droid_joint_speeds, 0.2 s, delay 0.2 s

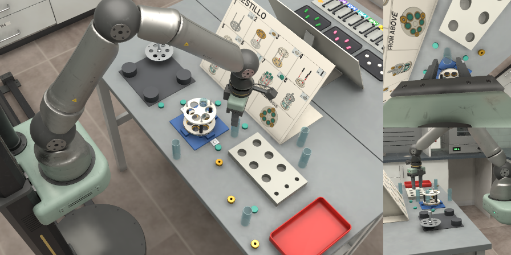R joints 17 29 -6 101 4 51 30, 520 -196 947, 0 0 -100, -82 -57 0, 44. Torso joints 505. Base. Camera -67 -767 2004, 35 47 -81, 81 -59 0

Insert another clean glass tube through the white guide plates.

[0.00, 0.03, 0.00, 0.03, 0.01, -0.07, 0.00, 0.60, 0.000, 0.000, 0.000, 0.00]
